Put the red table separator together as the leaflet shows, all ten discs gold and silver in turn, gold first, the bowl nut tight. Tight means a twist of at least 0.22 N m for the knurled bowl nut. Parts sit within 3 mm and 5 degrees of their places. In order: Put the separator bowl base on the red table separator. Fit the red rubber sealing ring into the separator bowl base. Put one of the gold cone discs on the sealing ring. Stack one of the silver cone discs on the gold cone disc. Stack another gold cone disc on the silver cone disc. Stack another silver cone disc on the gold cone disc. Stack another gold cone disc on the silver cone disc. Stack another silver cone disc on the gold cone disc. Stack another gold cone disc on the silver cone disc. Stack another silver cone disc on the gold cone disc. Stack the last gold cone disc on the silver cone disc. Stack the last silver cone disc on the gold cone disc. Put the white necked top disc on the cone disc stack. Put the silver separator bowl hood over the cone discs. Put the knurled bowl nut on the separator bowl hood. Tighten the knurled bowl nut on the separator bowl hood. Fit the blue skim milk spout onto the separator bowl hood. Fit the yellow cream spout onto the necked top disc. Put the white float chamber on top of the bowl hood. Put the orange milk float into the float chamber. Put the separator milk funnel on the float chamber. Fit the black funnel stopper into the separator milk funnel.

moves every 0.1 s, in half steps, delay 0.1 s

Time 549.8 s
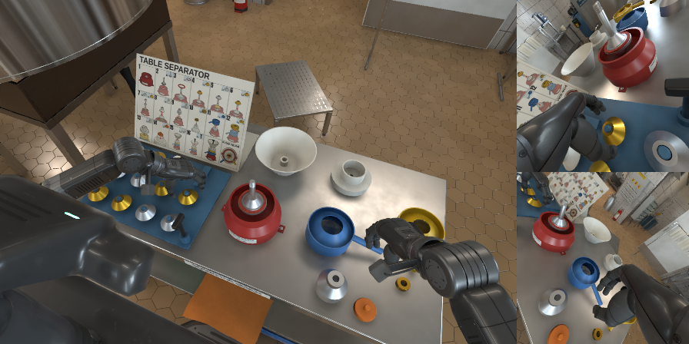C553 R565655312500600501488499599026t515526624i524567625m507567625r490541566l479540559e582611212 L448692378500600500407500463068t515495624i523412626m506411625r490460566l478461560e357657335

L499526498
L497514499
hold
hold
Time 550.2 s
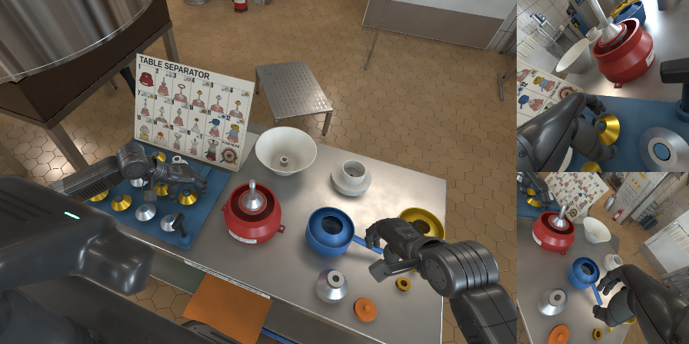C553 R565655312500600501488499599026t515526624i524567625m507567625r490541566l479540559e582611212 L448697377500600500407500463068t515495624i523412626m506411625r490460566l478461560e357658334

hold
Lt500495500i500503500m500505500
L499498503
Lt500495500i500503500m500505500
Lt500496500i500504500m500504500
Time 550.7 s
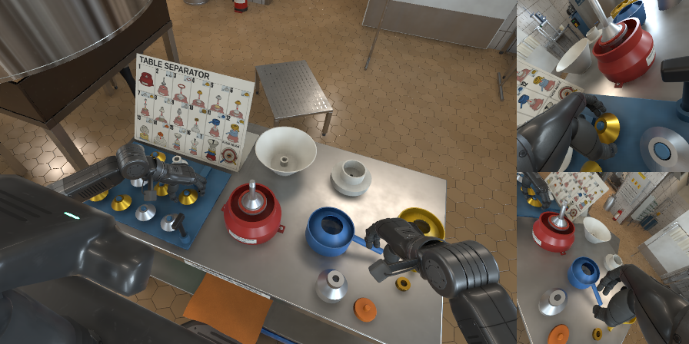C553 R565655312500600501488499599026t515526624i524567625m507567625r490541566l479540559e582611212 L448697378500600500407500463061t515491624i523414626m506416625r490460566l478461560e357658334

hold
Li500500499m500501500
Lt500497500i500500499m500502500r500500498l501500499
Lt500499500i500501500m500501500r500499500l501500500
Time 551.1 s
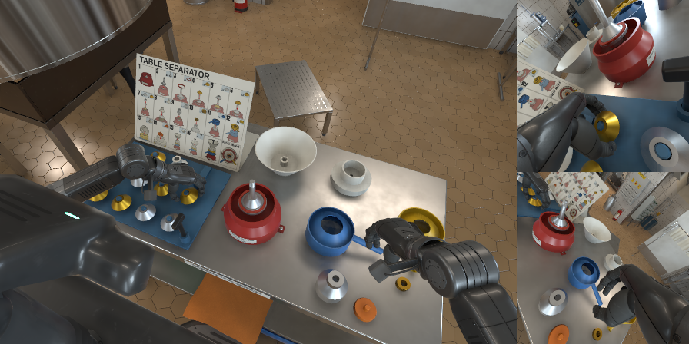C553 R565655312500600501488499599026t515526624i524567625m507567625r490541566l479540559e582611212 L448697378500600500407500463055t515488624i523417625m506419625r490460566l478461560e357658334

Lt500501500m500499500r500500501
Lt500501500m500499500r500500501
hold
hold
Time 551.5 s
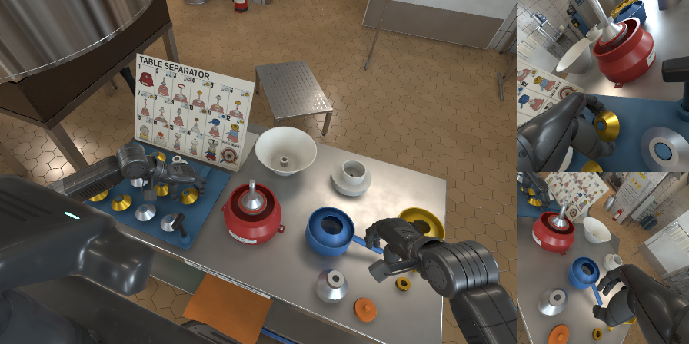C553 R565655312500600501488499599026t515526624i524567625m507567625r490541566l479540559e582611212 L448697378500600500407500463054t515488624i523418625m506419625r490460566l479461560e357658334

Lt500506500i500495500m500494500
Lt500508500i500493500m500493500
Lt500506500m500494500
hold
